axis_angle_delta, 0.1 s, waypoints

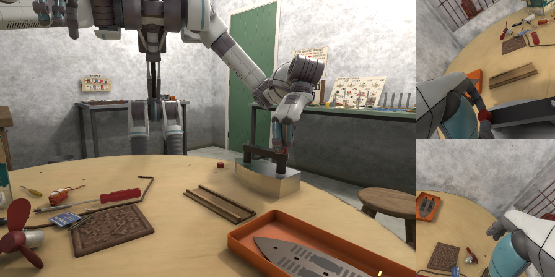R 612 -211 422, 0 0 -100, 100 0 0, 119, tips 21 -14 152, 30 130 154, 6 130 155. L 659 313 113, 0 2 -100, -70 72 2, 10, tips 25 -37 133, 26 -79 135, 9 -55 79. Base. Camera 1236 -54 291, -95 25 -21, 25 97 0

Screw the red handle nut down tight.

right position: 0.0 0.0 0.1; rotation: 0.88 -0.30 -0.38 0.2; index: 0.0 0.0 0.0; middle: 0.0 0.0 0.0
left position: 0.1 -0.4 0.0; rotation: -0.02 0.01 -1.00 49.6; gripper: 0.0; thumb: 0.0 -0.5 -0.2; index: 0.1 0.6 -0.2; middle: 0.0 0.0 0.0
base: 0.0 0.0 0.0
